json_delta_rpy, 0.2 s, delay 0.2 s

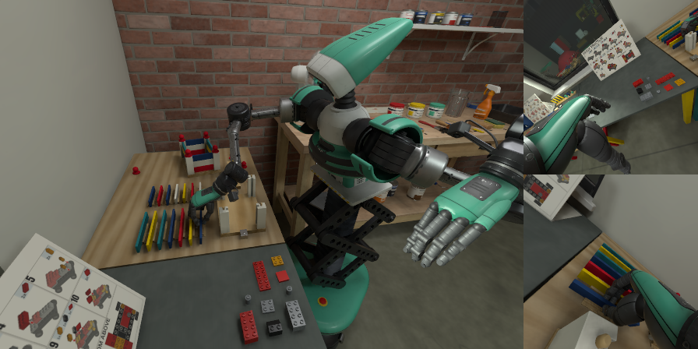R 582 -27 793, 14 -3 -99, 97 -18 14, 3, tips 15 37 124, 23 56 125, 7 56 126, -10 40 64, -21 39 58. L 233 483 1068, 0 1 -100, -100 -1 0, 96, tips 15 12 123, 21 -106 124, 4 -106 125, -13 -107 122, -28 -104 102. Base. Camera 651 649 1385, -34 -78 -52, -92 38 3

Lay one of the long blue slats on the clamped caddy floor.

{"right": {"position": {"x": 0.2, "y": 0.0, "z": 17.6}, "grip": 0.00, "ring": {"ring_x": 0.0, "ring_y": -0.1, "ring_z": -1.3}, "little": {"little_x": 0.0, "little_y": 1.1, "little_z": -1.7}}}
